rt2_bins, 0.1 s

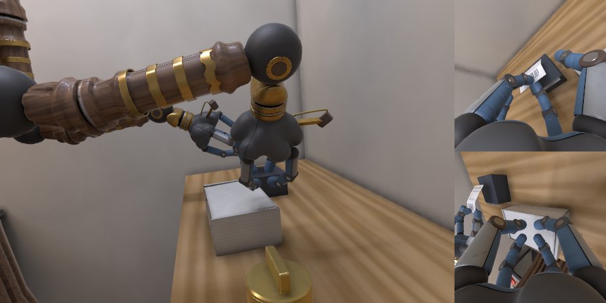R 704 -97 150, 3 60 -80, -74 -52 -43, 29, tips 0 -24 179, 24 0 178, 0 24 178, -25 0 179. L 712 185 172, 87 1 -50, 2 -100 0, 134, tips 0 77 179, 2 0 175, 0 -77 179, -15 -1 181. Base. Camera 575 -656 319, 10 98 -19, 99 -12 -11

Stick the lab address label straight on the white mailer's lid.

0 128 128 128 128 128 128 217 128 128 128 128 128 128 128 128 128 128 128 128 120 112 131 128 128 128 79 128 128 128 128 128 128 128 128 128 128 128 128 128 128 128
